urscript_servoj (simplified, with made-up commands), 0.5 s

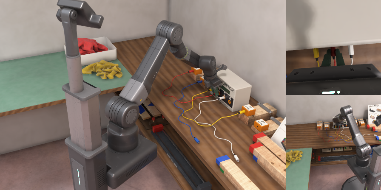R joints -1 56 70 -14 37 35, 733 -86 878, 31 -14 -94, -41 -91 0, 14. Torso joints 465. Base. Camera -846 -958 1944, 63 57 -52, 67 -74 0
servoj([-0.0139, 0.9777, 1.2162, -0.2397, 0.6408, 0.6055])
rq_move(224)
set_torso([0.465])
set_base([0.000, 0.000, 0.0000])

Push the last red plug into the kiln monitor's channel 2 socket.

servoj([-0.0140, 0.9760, 1.2196, -0.2397, 0.6402, 0.6058])
rq_move(193)
set_base([-0.001, 0.000, 0.0006])
